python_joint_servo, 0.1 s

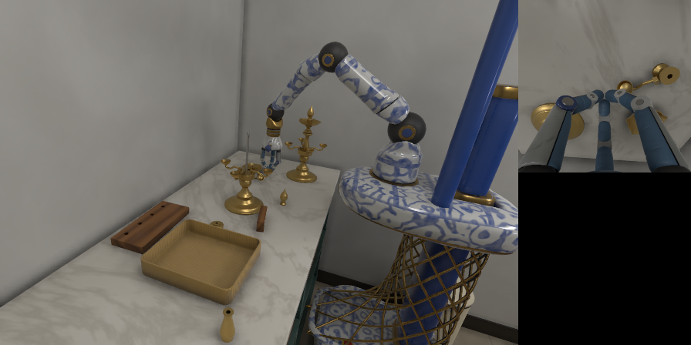R joints 3 48 -16 95 19 40 -5, 544 -121 78, 0 1 -100, 92 -40 -1, 4, tips 0 -10 147, 9 5 146, -9 5 146. Torso joints 575. Base. Camera 203 1038 555, 30 -87 -39, -93 -35 7
arm.servo_j([0.046, 0.838, -0.281, 1.652, 0.335, 0.706, -0.090])
arm.gripper.move(0.004)
arm.move_thumb(0.000, -0.010, 0.147)
arm.move_index(0.009, 0.005, 0.146)
arm.move_middle(-0.009, 0.005, 0.146)
torso.move(0.575)
base.move(0.000, 0.000, 0.000)

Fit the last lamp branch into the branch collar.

arm.gripper.move(0.009)
arm.move_thumb(0.000, -0.013, 0.147)
arm.move_index(0.012, 0.007, 0.146)
arm.move_middle(-0.012, 0.007, 0.146)
